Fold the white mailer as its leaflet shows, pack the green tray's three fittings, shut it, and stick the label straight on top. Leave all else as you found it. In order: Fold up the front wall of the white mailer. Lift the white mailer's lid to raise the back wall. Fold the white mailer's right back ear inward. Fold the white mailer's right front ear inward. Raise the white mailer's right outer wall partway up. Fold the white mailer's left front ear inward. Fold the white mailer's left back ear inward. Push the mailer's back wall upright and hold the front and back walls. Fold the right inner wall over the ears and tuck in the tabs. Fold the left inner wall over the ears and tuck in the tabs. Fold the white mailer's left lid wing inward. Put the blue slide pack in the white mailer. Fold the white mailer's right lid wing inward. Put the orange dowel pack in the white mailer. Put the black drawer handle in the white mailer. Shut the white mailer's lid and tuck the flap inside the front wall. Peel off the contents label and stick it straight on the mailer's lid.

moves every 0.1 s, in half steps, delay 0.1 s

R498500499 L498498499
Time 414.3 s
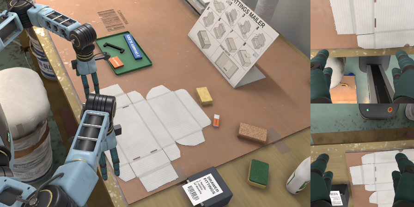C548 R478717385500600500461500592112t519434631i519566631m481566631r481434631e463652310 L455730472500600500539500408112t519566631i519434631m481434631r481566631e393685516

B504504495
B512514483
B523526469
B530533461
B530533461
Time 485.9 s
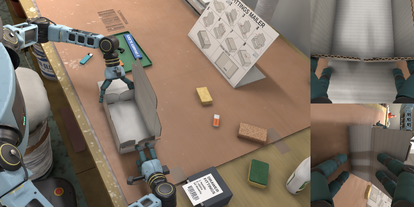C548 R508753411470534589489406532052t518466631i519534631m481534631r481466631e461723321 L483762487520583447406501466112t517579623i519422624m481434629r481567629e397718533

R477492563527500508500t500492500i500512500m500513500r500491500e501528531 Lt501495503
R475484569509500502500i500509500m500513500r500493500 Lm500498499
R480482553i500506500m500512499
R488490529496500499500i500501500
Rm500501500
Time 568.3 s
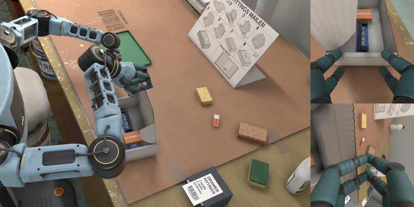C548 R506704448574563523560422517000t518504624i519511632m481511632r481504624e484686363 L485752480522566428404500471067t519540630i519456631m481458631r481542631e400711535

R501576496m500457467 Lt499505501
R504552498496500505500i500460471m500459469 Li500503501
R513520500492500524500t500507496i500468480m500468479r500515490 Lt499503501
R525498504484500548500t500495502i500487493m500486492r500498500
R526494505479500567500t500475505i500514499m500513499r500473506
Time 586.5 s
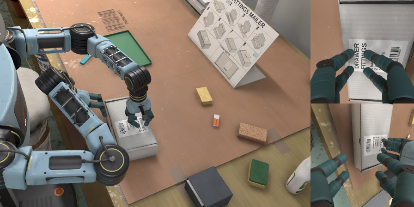C548 R466724430551585516581447525050t518467631i519533631m481533631r481467631e484695364 L503744442506600502405507471014t519510631i519479635m481477636r481510631e448696497

L472520491i500507497m500509497
L487528498
L496530499
L497526500
L498516499
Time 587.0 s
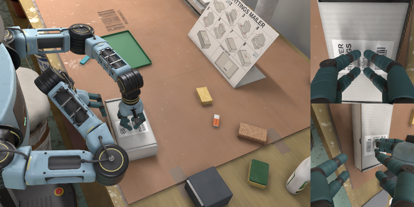C548 R465724430551585516581447525050t518467631i519533631m481533631r481467631e484695364 L497747440505600502405505470004t519510631i519490631m481490631r481510631e447699498

L498508499
L498492499
L496476499
L476466492r500501500
L455468486
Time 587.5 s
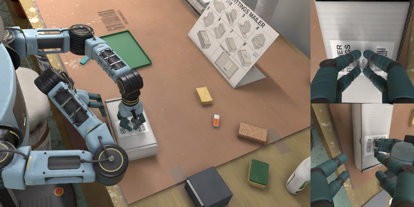C548 R466725430550585516581447525050t518467631i519533631m481533631r481467631e484695364 L497747440505600502405505470003t519509631i519490631m481490631r481509631e447698499

L446488485
L454506488e493504512
L472522491e495508506
L485528496e496506505
L494528498e497514500
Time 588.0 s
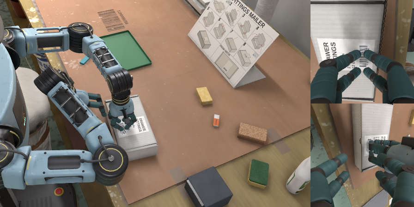C548 R465724430551585516581447525050t518467631i519533631m481533631r481467631e484695364 L489746437505600502405506470003t519510631i519490631m481490631r481510631e446699501

L497524500e497512500
L498516499
L498508499
L500492500
L502470501t500508501i500494501m500494500r500507501
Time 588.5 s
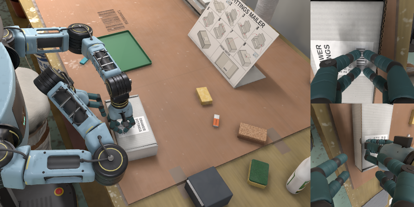C548 R465724430551585516581447525050t518467631i519533631m481533631r481467631e484695364 L488749437505600502405505471002t519509631i519490631m481490631r481509631e445700501

L505438506t500523500i500482500m500480499r500519500
L505412516499500502500t500524500i500477500m500477500r500523500
L508406536t500516500
L509412557499500504500t500506500e489452532
L512422574e483444542
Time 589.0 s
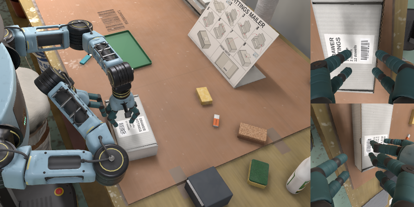C548 R465724430551585516581447525050t518467631i519533631m481533631r481467631e484695364 L490735441504600501405504471047t519533631i519469631m481469631r481531631e445693503

Re501498496 L511428581499500504500e477444543
L510440573e478450536
L507454558e478454529
L505472534
L501486516
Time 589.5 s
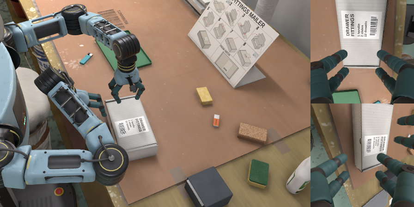C548 R465725430551585516581447525050t518467631i519533631m481533631r481467631e484695364 L492722456502600500404502471050t519533631i519466631m481466631r481534631e440683511

hold
hold
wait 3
R494498498 L498500496
R494496498e500492500
Re501492496
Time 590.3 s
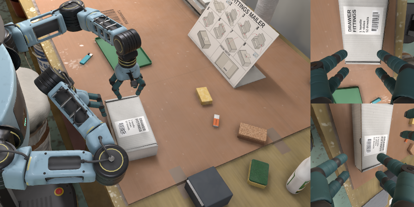C548 R465724430551585516581447525050t518467631i519533631m481533631r481467631e484695364 L492721457502600501404502470050t519533631i519466631m481466631r481534631e440682511

L498498499
hold
hold
hold
hold
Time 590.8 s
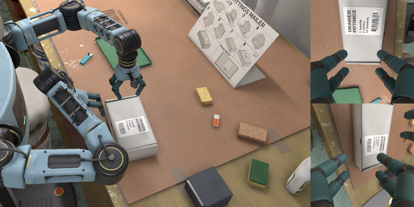C548 R465724430551585515581447525050t518467631i519533631m481533631r481467631e484694364 L492721457502600501404502470050t519533631i519466631m481466631r481534631e440681511

hold
hold
hold
hold
hold
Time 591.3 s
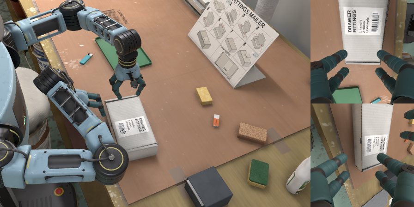C548 R465724430551585516581447525050t518467631i519533631m481533631r481467631e484694364 L492721457502600501404502470050t519533631i519466631m481466631r481534631e440681511

hold
hold
hold
hold
hold
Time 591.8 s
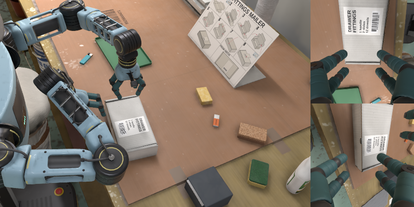C548 R465724430551585516581447525050t518467631i519533631m481533631r481467631e484694364 L492721457502600501404502470050t519533631i519466631m481466631r481534631e440681511

done
